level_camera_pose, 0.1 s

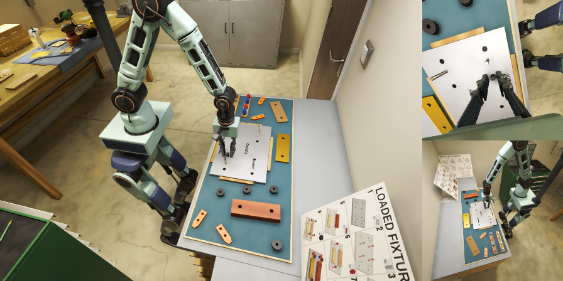R 12 735 636, 0 100 0, -97 0 25, 24. Base. Camera 786, -6 72 69, 100 8 0
R503684409500600500403500525024 B500500500

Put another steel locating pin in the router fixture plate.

R503678411500600500403500525028
